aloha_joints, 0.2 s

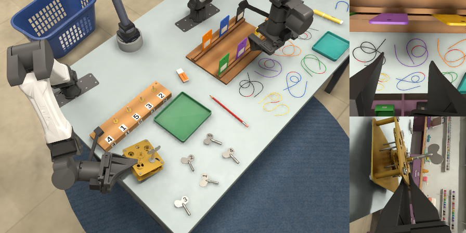R joints -23 28 129 -29 20 46, 458 -285 51, 62 76 -21, 1 26 97, 5. L joints 2 24 78 78 91 -1, 396 296 109, 0 2 -100, 5 100 2, 75. Camera 857 -385 898, -44 29 -85, 62 79 -5
[0.028, 0.424, 1.357, 1.363, 1.595, -0.020, 1.00, -0.406, 0.487, 2.243, -0.511, 0.348, 0.795, 0.07]

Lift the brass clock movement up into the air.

[0.033, 0.425, 1.354, 1.362, 1.590, -0.005, 1.00, -0.406, 0.487, 2.243, -0.511, 0.348, 0.795, 0.05]
